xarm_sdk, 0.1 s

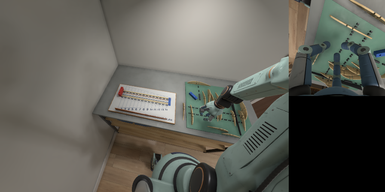R 369 -139 99, -4 1 -100, 100 -8 -4, 30, tips 0 -27 147, 18 11 147, -18 10 147. Base. Camera 37 224 737, 53 11 -84, 20 -98 0
arm.set_servo_cartesian([369.4, -138.8, 98.9, -177.8, -0.6, 85.6])
arm.set_gripper_position(178)
arm.move_thumb(0.0, -26.9, 146.7)
arm.move_index(18.1, 10.7, 147.0)
arm.move_middle(-18.0, 10.4, 146.8)
base.move(0.0, 0.0, 0.0)

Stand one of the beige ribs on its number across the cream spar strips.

arm.set_servo_cartesian([350.3, -202.3, 98.4, -177.5, 0.0, 84.9])
arm.set_gripper_position(122)
arm.move_thumb(0.0, -21.4, 145.6)
arm.move_index(11.5, 7.1, 144.6)
arm.move_middle(-11.9, 6.8, 144.3)
base.move(-0.1, 0.0, 0.0)
